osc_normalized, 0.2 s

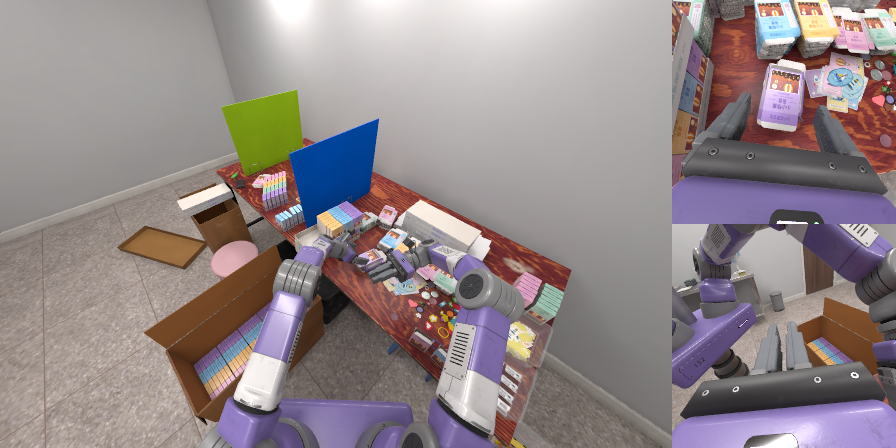R 456 -111 261, -41 90 -11, 91 42 0, 12. L 663 -84 118, 38 -64 -67, -86 -51 0, 84. Camera 52 2 895, 72 2 -70, 3 -100 0

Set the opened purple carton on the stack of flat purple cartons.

[-0.002, 0.000, -0.001, 0.000, 0.000, 0.000, 0.74, -0.078, 0.138, 0.165, 0.000, 0.000, 0.000, -0.79]
